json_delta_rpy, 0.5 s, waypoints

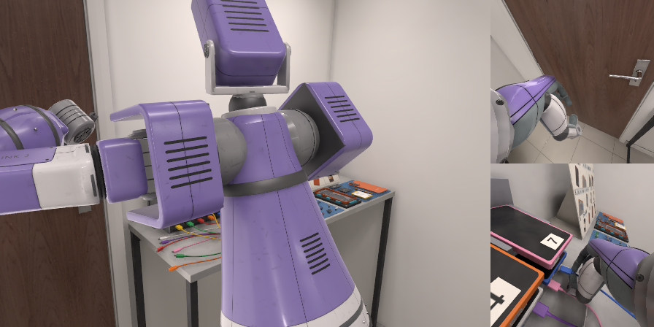R 532 -426 900, 29 4 -96, 8 -100 -1, 0, tips 17 37 105, 19 56 107, 7 44 73, -10 41 65. L 419 261 1133, 24 -25 -94, -71 -71 0, 12, tips 18 -28 106, 18 -66 108, 6 -44 74, -10 -40 66. Base. Camera -469 435 1428, 74 -62 -27, -64 -77 1

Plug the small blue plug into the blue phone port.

{"right": {"position": {"x": 8.5, "y": 1.3, "z": 1.1}, "rotation": {"roll": 0.0, "pitch": -0.3, "yaw": 3.0}, "thumb": {"thumb_x": 0.9, "thumb_y": 6.6, "thumb_z": -2.4}, "index": {"index_x": 0.9, "index_y": -6.0, "index_z": -2.5}, "middle": {"middle_x": -0.1, "middle_y": 0.1, "middle_z": -6.1}, "ring": {"ring_x": 0.0, "ring_y": 0.0, "ring_z": -4.3}}, "left": {"position": {"x": 0.6, "y": 0.2, "z": -0.2}, "thumb": {"thumb_x": 0.1, "thumb_y": 0.4, "thumb_z": 0.6}, "index": {"index_x": 0.0, "index_y": -0.2, "index_z": -0.6}, "middle": {"middle_x": 0.0, "middle_y": -0.3, "middle_z": 0.1}, "ring": {"ring_x": 0.0, "ring_y": 0.0, "ring_z": 0.1}}, "base": {"forward": -0.1, "left": 0.0, "turn_left": 0.0}}
